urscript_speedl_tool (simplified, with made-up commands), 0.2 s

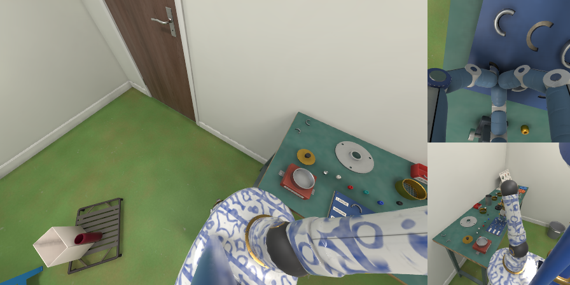R 609 605 -79, 0 100 0, 70 0 71, 2, tips 0 -11 133, 7 4 133, -7 4 132. Base. Camera 626, 0 87 49, 100 0 0

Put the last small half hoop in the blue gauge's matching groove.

speedl(in_tool([-0.005, -0.001, 0.022, 0.00, 0.00, 0.00]), a=5)
rq_move(255)
set_thumb([0.000, 0.000, 0.000])
set_index([0.000, 0.000, 0.000])
set_middle([0.000, 0.000, 0.000])
set_base([0.000, 0.000, 0.00])
